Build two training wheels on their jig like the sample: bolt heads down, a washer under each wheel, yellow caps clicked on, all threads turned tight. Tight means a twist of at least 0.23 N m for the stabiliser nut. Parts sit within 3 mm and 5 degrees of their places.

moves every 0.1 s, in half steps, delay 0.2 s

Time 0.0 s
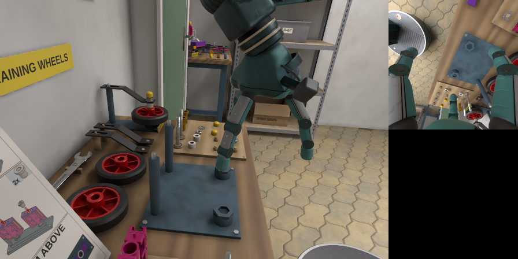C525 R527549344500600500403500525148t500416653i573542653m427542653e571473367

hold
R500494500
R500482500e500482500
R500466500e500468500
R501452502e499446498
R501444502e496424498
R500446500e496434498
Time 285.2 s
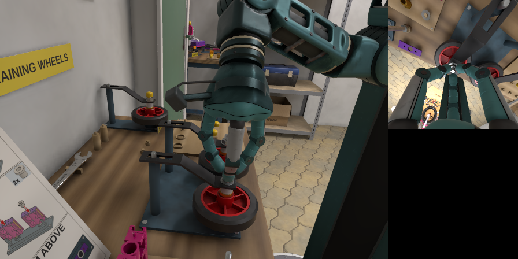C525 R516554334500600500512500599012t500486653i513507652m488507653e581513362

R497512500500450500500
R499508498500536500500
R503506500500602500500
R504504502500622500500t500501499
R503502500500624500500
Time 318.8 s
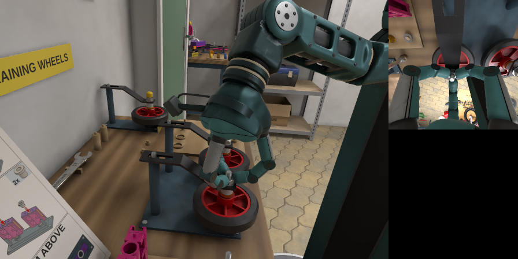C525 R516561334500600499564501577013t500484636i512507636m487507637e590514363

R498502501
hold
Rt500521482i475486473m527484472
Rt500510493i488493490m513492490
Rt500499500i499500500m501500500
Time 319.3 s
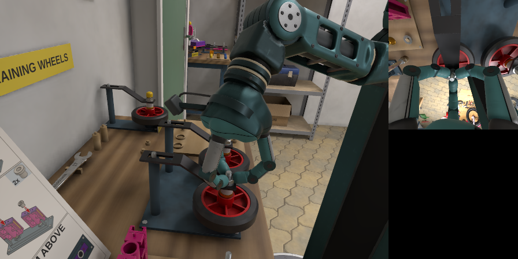C525 R516561334500600500565500576013t500484637i512507636m487507637e591514364

Ri501500500m499500500
Rt500498500i502501500m498501500
Rt500497500i502501500m498501500
Rt500495500i505503500m496502500
Rt500497500m496502500
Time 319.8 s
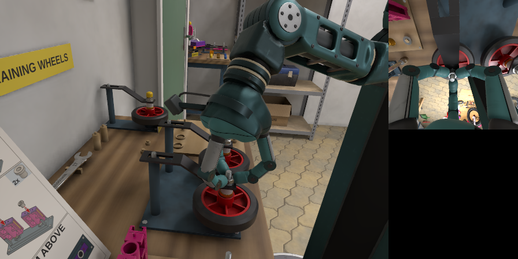C525 R516561334500600500566500575016t500482637i513507636m486508637e591514364

Rt500499500m497502499
Rt500501500m499501499
hold
hold
R500478500
R501458507500496500500
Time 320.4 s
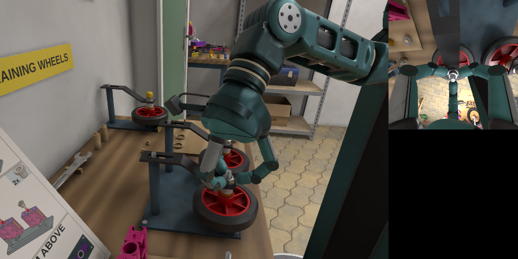C525 R516561334500600500566500575024t500479637i517510636m482510636e591514364

R503456534500486500500
R508468567499476498500
R511480594499468498500
R510486606502464499500
R509492601502466499500
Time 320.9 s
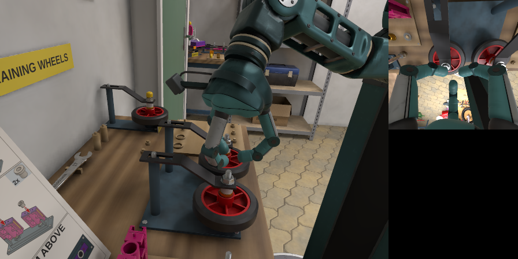C525 R517553341500600500559500581024t500480637i517510636m482510636e590514363

R510500590502470499500
R507514563502478499500
R503522537502486499500
R502518514502492499500
hold
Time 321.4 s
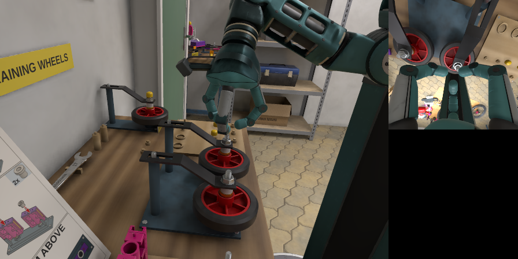C525 R519552364500600499535501594024t500480637i517510636m482510636e587514364

R500502500
hold
hold
hold
R498506501500516500500
R498512501500532500500
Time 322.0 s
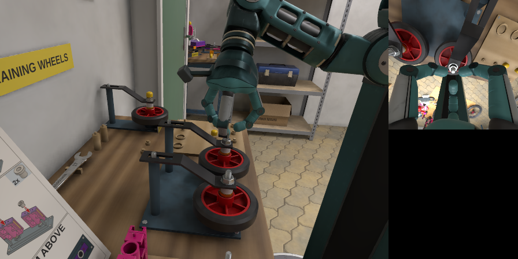C525 R520555366500600500531500595024t500480637i517510636m482510636e586514365

R501516502500540500500
R503516500500538500500
R502520499501528502500
R500522500501516502500
R500516500
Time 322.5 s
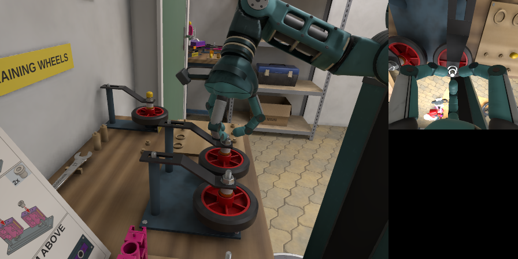C525 R519557366501600500554500584024t500480637i517510636m482510636e591514363

hold
hold
hold
Rt500505500i496497500m504498500
hold
Rt500505500i496497500m504498500
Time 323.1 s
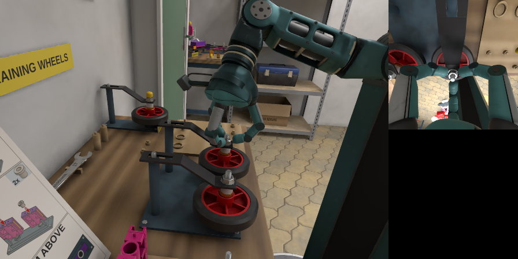C525 R520561366500600500560500580024t500480637i517510636m482510636e593514363

Rt500504500i495497500m504498500
Rt500499500m504498500
Rt500504497i494497496m506497496
Rt500514489i483490484m517490485
Rt500522481i474485471m526485472
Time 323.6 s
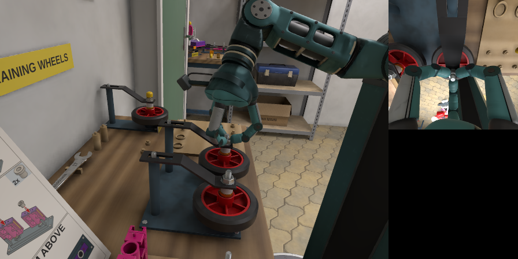C525 R520560366500600500560500580013t500484637i512507637m486508637e593514363

R500500500500516500500t500524479i472484466m528483467
R500500500500544500500
R500500500500566500500i472484467
R500500500500574500500
R500500500498558501500t500522480
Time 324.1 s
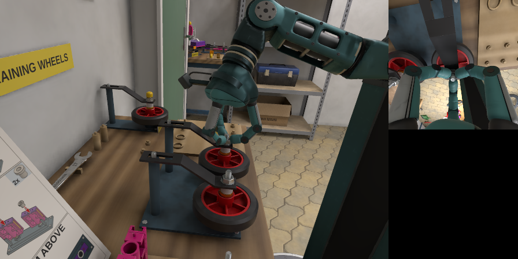C525 R520561366500600500575500567011t500486636i512507636m487508636e595514362

R500500500498530501500
hold
hold
Rt500518486i477487476m524486477
Rt500506496i491495494m509494494
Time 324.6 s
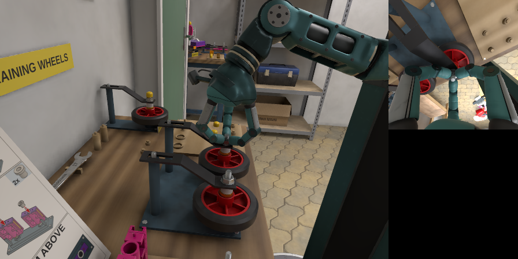C525 R520561366500600499592500538011t500486636i512507636m487508636e600513362

Rt500499500i500500501m500500501
Rt500498500i501501500m499501500
Rt500498500i502501500m498501500
Rt500497500i502501499m498501499
Rt500495500i505503500m496502500
Rm496502500
Rm498501500
